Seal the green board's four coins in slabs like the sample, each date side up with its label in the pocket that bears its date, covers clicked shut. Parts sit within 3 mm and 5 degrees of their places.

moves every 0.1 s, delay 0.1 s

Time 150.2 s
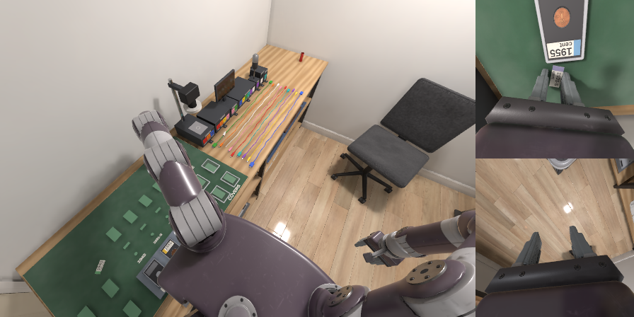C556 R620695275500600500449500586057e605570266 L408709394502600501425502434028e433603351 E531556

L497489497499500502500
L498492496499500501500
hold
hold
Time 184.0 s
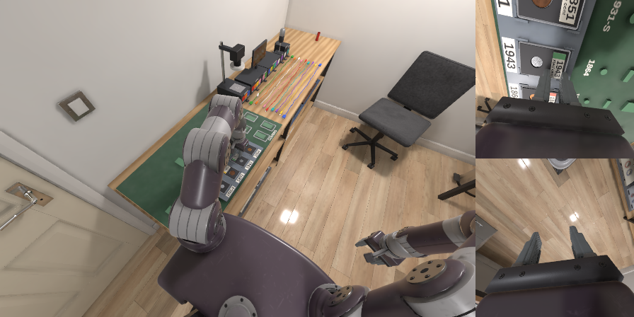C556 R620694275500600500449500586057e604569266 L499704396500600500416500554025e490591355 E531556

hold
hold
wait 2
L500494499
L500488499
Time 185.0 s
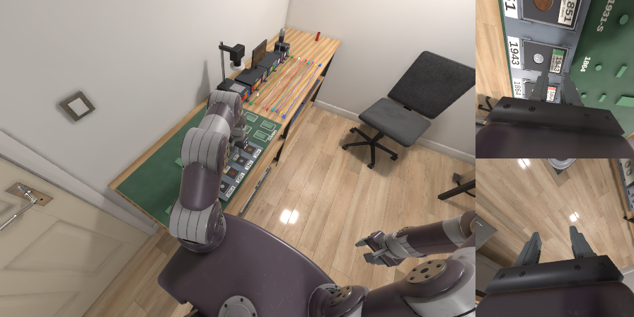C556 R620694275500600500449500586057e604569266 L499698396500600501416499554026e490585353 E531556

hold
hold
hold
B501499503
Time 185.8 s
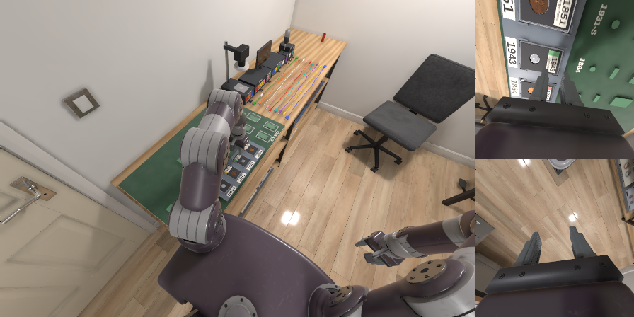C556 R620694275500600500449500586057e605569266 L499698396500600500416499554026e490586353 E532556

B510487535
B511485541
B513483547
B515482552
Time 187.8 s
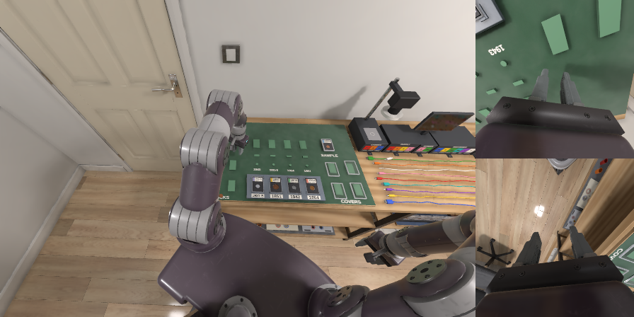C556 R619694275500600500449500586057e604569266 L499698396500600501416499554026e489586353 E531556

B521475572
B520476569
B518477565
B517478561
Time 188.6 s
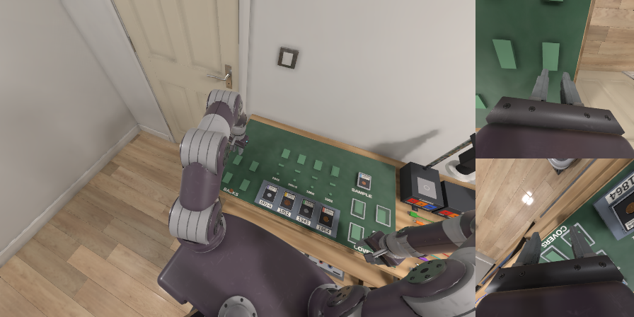C556 R619694275500600500449500586057e604569266 L499698396500600501416499554026e489585353 E531556

B510488533
B508490527
B505493520
B503495513
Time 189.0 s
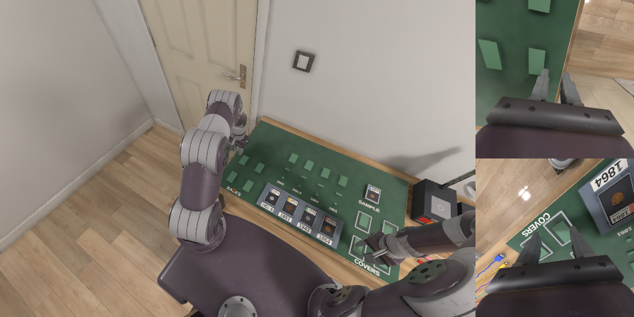C556 R619694275500600500449500586057e604569266 L499698396500600501416499554026e489585353 E531556

B502497507
hold
hold
hold
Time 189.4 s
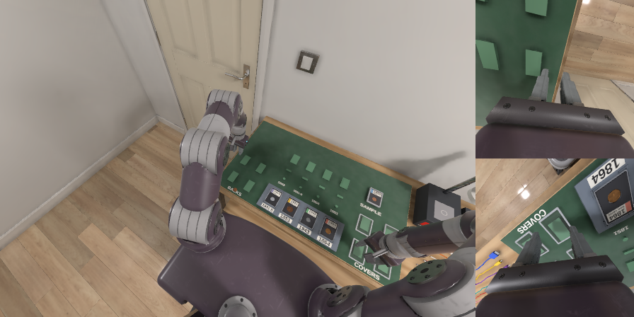C556 R619694275500600500449500586057e604569266 L499698396500600501416499554026e490585353 E531556

hold
L499500490500501500500
L498502479500502500506
L497503467500504500500
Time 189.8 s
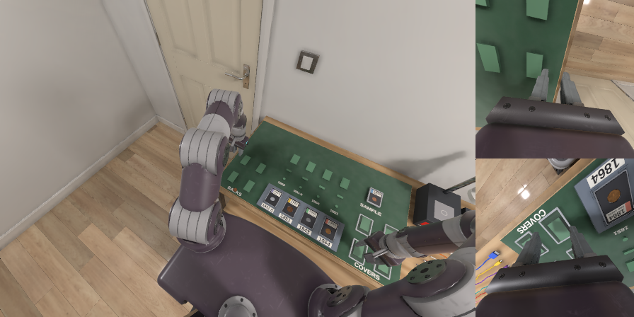C556 R619694275500600500449500586057e604569266 L498699390500600501417499556032e490584352 E531556

L497504456500505500500
L496505448500506500500
L495506443499507500500
L496506442499507500500
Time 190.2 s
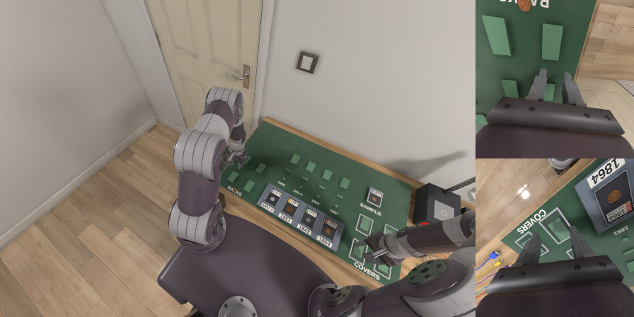C556 R620694275500600500449500586057e604569266 L497701370500600501422499563032e491578346 E531556

L496506444499506500500
Re501500500 L496507452499505500500e503500485
L497507464499504500500e503503487
L497506476499503500500
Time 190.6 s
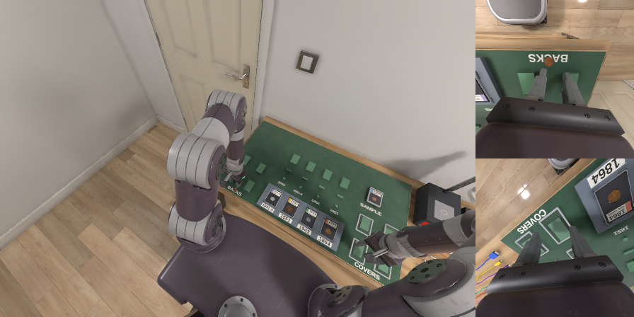C556 R620693276500600500449500586057e604568266 L496703348500600500428500569032e492576339 E531556

L498505486
L499504493
L499501497500500500500
hold
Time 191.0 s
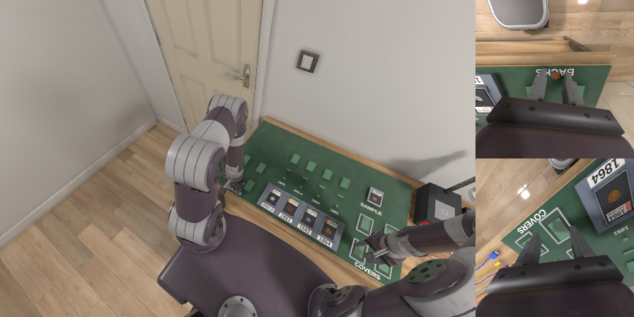C556 R620693275500600500449500586057e604568266 L495705346500600500428500570032e493578338 E531556

hold
hold
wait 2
L500505502
L500509504
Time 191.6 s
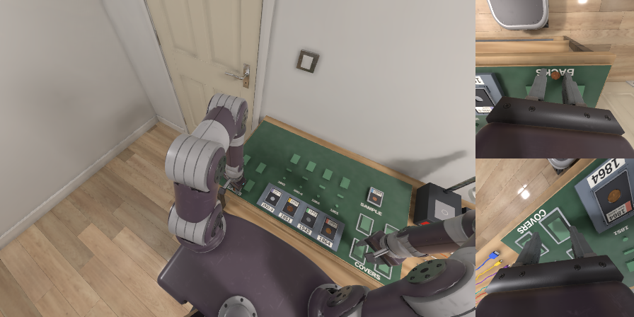C556 R620693276500600500449500586057e604568266 L495706347500600500428500570032e493579339 E531556

L500508503
L500506500
hold
L499503499
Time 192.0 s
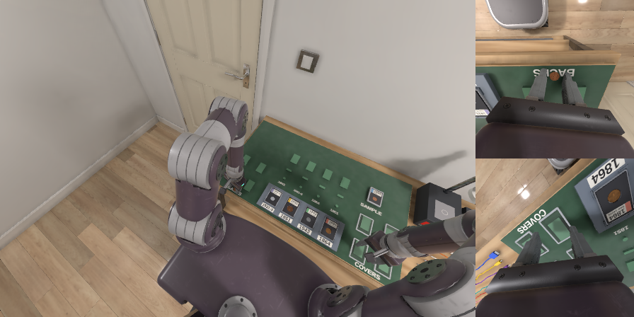C556 R620693276500600500449500586057e604569267 L496708347500600500428500570032e493581340 E531556

hold
L499503498500500500497
L499503499500500500497
L499503499501500500497
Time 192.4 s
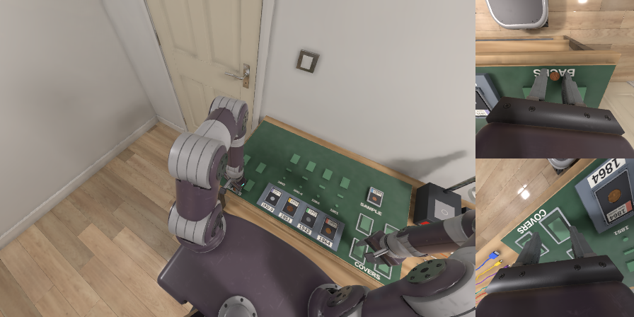C556 R619693276500600500449500586057e604569267 L495708347500600500428500570029e493581340 E531556

L498503499501500500497
L498503500500500500497
L497503500500500500497
L497503501500500500497
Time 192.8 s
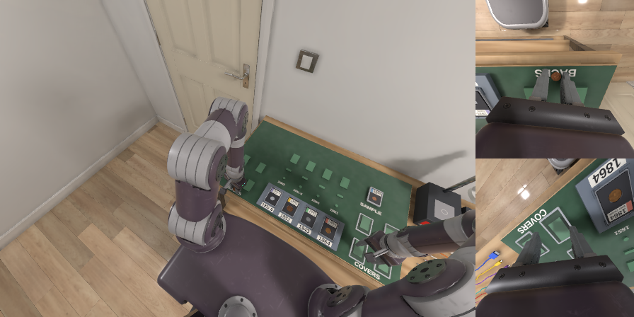C556 R619693276500600500449499586057e604569267 L495708347500600500428500570024e492581340 E531556

Le498504496
L497503501501500500497
Le498503496
L497503501500500500497
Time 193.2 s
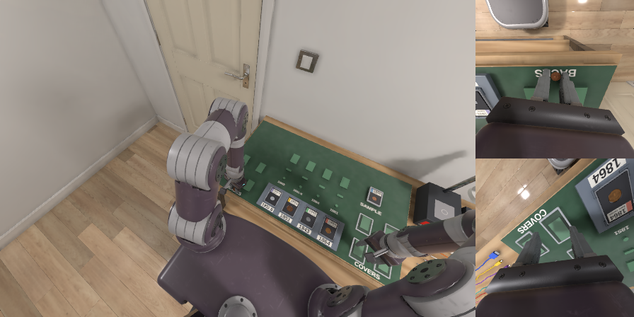C556 R619693276500600500449499586057e604569267 L496708347500600500428500570023e492581339 E531556

Le498503497
L497503501501500500497
Le498503497
L497503501500500500496
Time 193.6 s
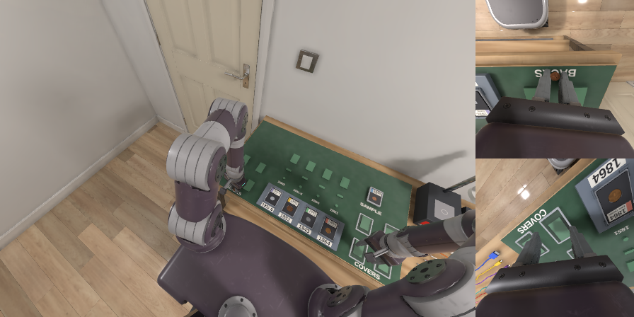C556 R619693276500600500449499586057e604569267 L495708347500600500428500570018e492581339 E531556

Le499503498
L498503499
Le500503497
Le499504497
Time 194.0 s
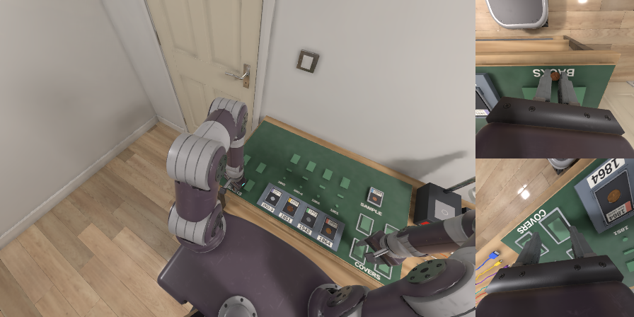C556 R620693276500600500449500586057e604569267 L496708347500600500428500570018e493581339 E531556

Le499504496
Le499504496
Le502502505
Le502502505
Re499500500 L499501498e502500505
L499496498
L502491498501503500500
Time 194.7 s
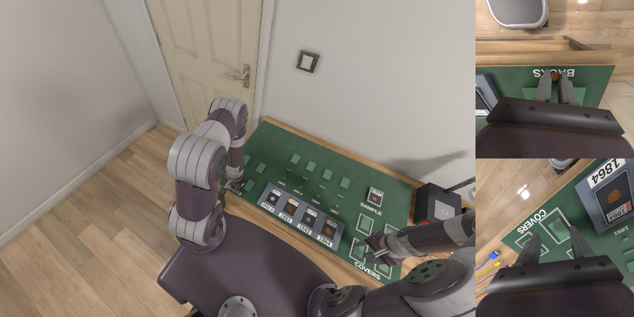C556 R620694276500600500449500586057e604569266 L495708347500600500428500570018e493581340 E531556

L508486497501508500500e505488489
L514484494500514500500e508487483
L521483492500521500500e513486482
L527485491500526500500e519488485
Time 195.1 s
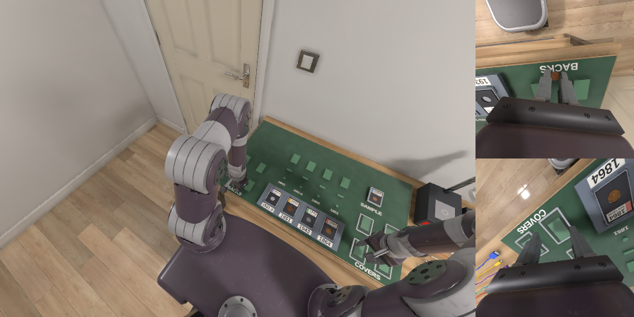C556 R620693275500600500449500586057e604568266 L500701345500600501441500581018e497574334 E531556

Re501500501 L531490490500530500500e524492489
L533494489500532500500
L533498488499533500500
L533500487499533500500
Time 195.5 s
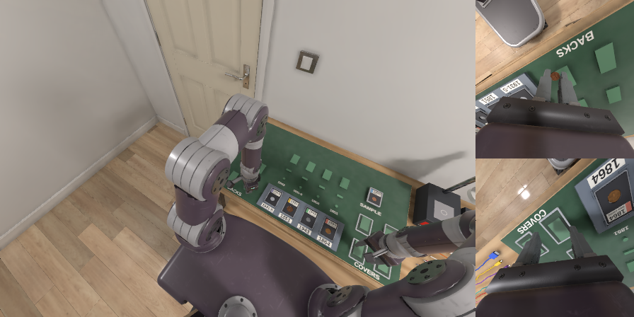C556 R619694275500600500449500586057e604569266 L516699341500600500490500599018e507573328 E531556

L533500488500533500500
L533500488500533500500
L533501488500532499500
L530504490500529499500
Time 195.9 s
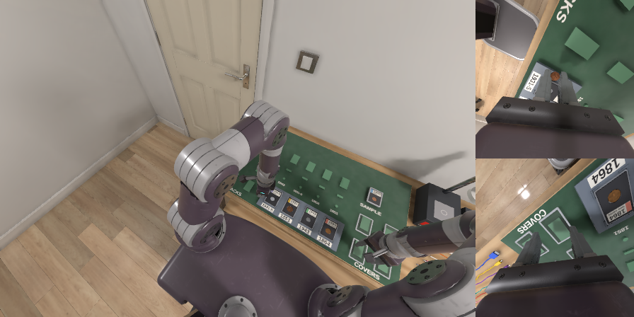C556 R619694276500600500449500586057e604569266 L530699336499600501538500592018e517574323 E531556

L524505492499524499500
L517506494499517499500
L510507496500511499500
L504505497500506500500
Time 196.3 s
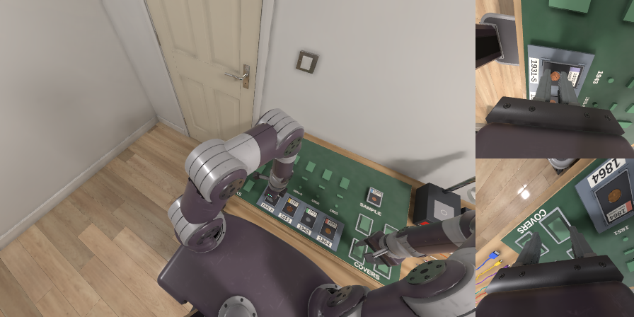C556 R619694276500600500449500586057e604569266 L538701333500600500561500579018e522578321 E531556

hold
hold
hold
hold
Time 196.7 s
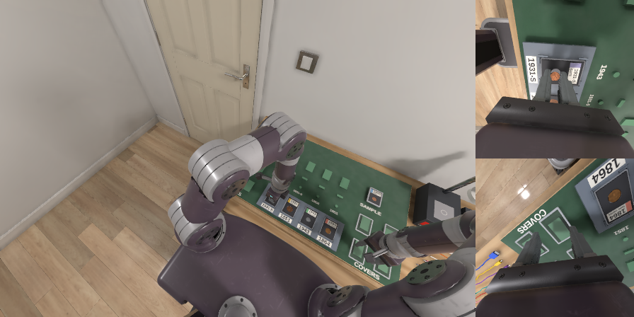C556 R619694276500600500449500586057e604569266 L539702333499600500564500577018e523578320 E531556

hold
L498500500
hold
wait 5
L499502501
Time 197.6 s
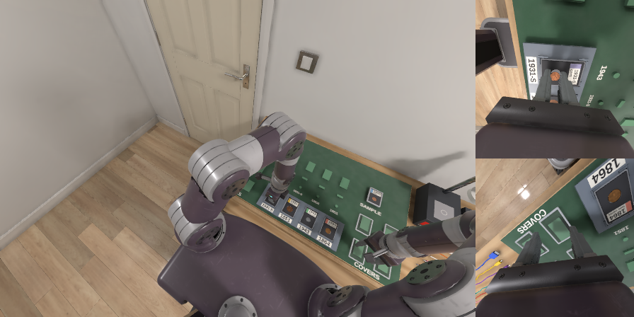C556 R619694276500600500449500586057e604569266 L539702333499600500564500577018e522578321 E531556

L500504502
L500504501
L499502500
L499501500
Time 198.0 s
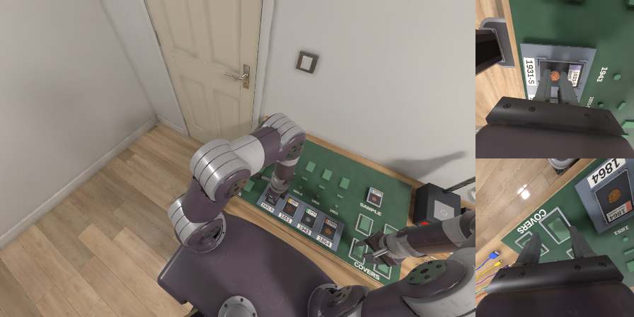C556 R619694275500600500449500586057e604569266 L539704333499600500564500577018e523580321 E531556

L499500500500500499507
hold
hold
hold
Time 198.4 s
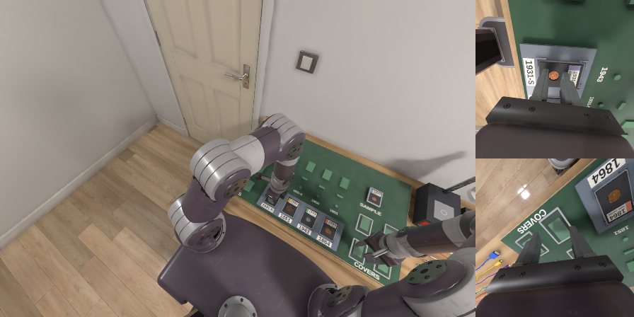C556 R619694276500600500449500586057e604569266 L539704334500600500564500577025e523580322 E531556

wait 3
L499497499
L499496499500500500497
L498497499
L497499499500500500497
L498502500
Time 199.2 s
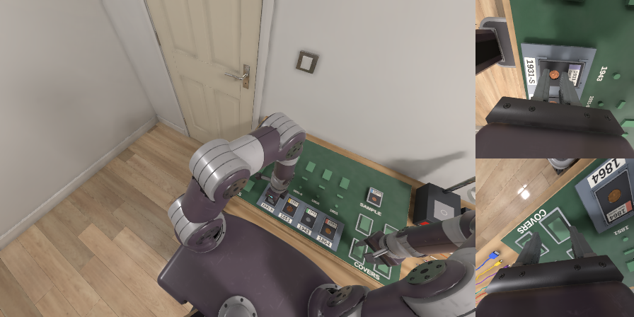C556 R619694276500600500449500586057e604569266 L539703333500600500564500577019e523579321 E531556

L498504500500500500497
hold
L499501500500500500496
hold
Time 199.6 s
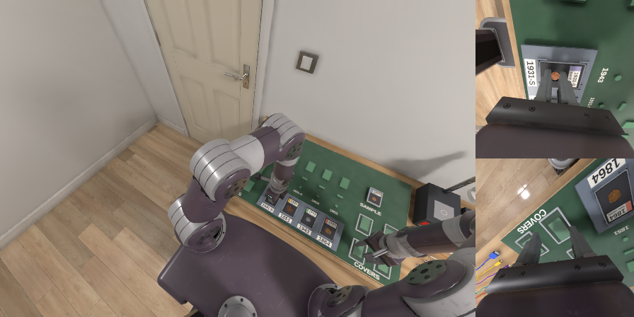C556 R619694276500600500449500586057e604569266 L539704333500600500564500577012e523580322 E531556

L500501501
hold
L500501502
hold
L501501503
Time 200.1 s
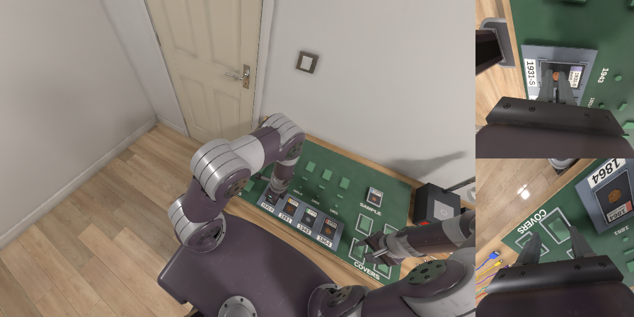C556 R620694276500600500449500586057e604570267 L539704334500600500564501577011e523580322 E531556

hold
hold
L499499501
L499497501501500499523
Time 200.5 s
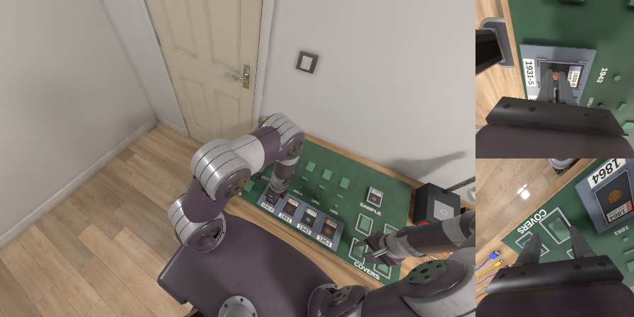C556 R620694276500600500449500586057e604569266 L539704334500600500564500577012e523580322 E531556

L499494500
L499492499500500500500
L499494499
hold
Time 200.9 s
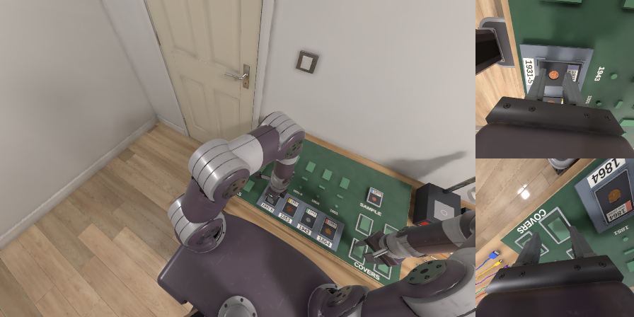C556 R619694276500600500449500586057e604569266 L539702334500600500564500577034e522578321 E531556

hold
hold
hold
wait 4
R500502501500495500500 L499495500
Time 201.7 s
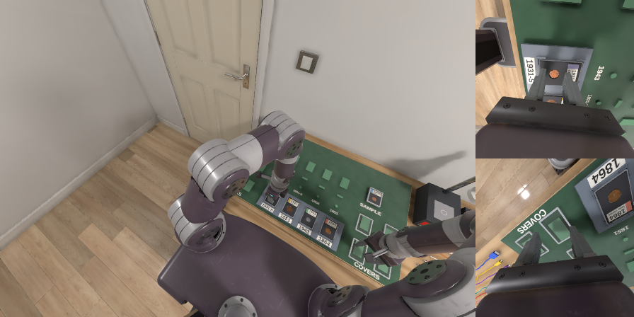C556 R619694276500600500449500586057e604569266 L539702334500600500564500577034e522578321 E531556

R500506502500490500513 L498490500500499500500
R501510503500483500500 L493487502500494500500
R502513504500478499500 L488485505500488500500
R502512505500479499500 L481486508500481500500
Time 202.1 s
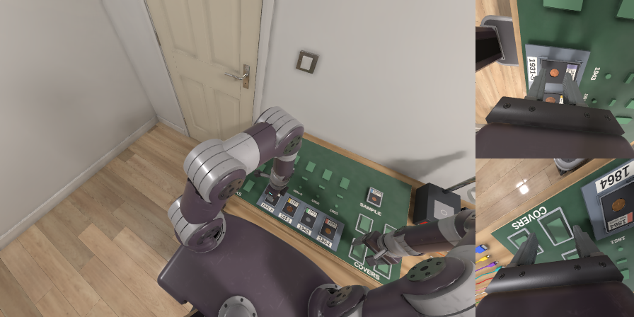C556 R621700277500600500427500568070e606574268 L535696336500600500553500585034e519573321 E531556

R501509504500482500500 L474489511500474500500
R500506503500487500500 L468494514500468500500
R500505502500493499500 L465498515500465500500
R499503500500497500500 L464500515500465500500
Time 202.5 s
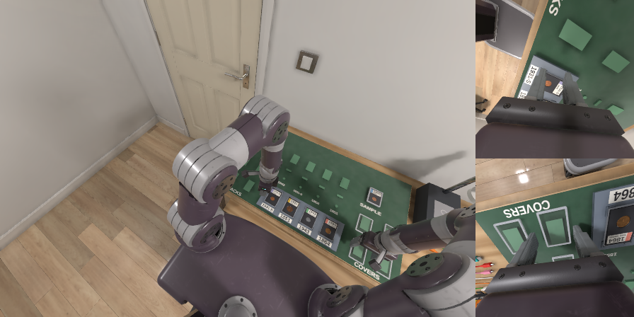C556 R621703279500600500416500555070e607577270 L522694342501600500507500600034e510569326 E531556

L464500515500464501500
L465500515500464501500
L465500515500464500500
L464499515500464500500
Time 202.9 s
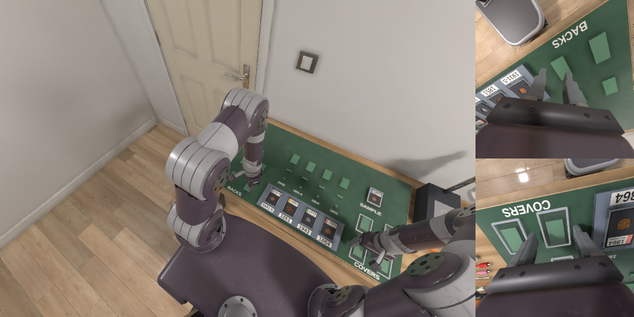C556 R621703278499600500416500554070e607578270 L507694349501600500453501588034e500569332 E531556

L464499515500464501500
L465500515500465501500
L464500516501464501500
L465500516501464501500
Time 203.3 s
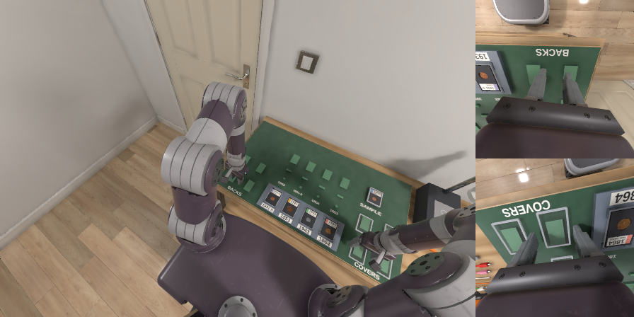C556 R621703278499600500416500554070e607578270 L492694355500600500414500550034e489569337 E531556

L466500515500466500500
L471499512500472500500
L477499509500477501500
L485500506500485501500
